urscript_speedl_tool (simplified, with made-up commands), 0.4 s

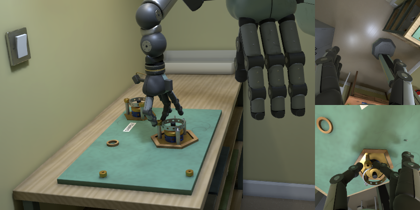R -25 458 1224, 0 100 0, 63 0 78, 22, tips 0 -20 144, 23 86 142, 0 20 146, -23 86 142. L 119 158 524, 0 100 0, -9 0 100, 126, tips 0 76 145, 23 -74 147, 0 -74 147, -23 -74 147. Base. Camera 540, -2 32 95, 100 6 0

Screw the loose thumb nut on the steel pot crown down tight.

right: speedl(in_tool([0.001, 0.000, -0.001, 0.00, 0.00, -0.88]), a=5)
right: rq_move(208)
right: set_thumb([0.000, 0.000, 0.000])
right: set_index([0.000, 0.006, -0.003])
right: set_middle([0.000, 0.000, 0.000])
right: set_ring([0.000, 0.006, -0.004])
left: speedl(in_tool([0.000, 0.000, 0.000, 0.00, 0.00, 0.00]), a=5)
left: rq_move(0)
left: set_thumb([0.000, 0.000, 0.000])
left: set_index([0.000, 0.000, 0.000])
left: set_middle([0.000, 0.000, 0.000])
left: set_ring([0.000, 0.000, 0.000])
set_base([0.000, 0.000, 0.000])
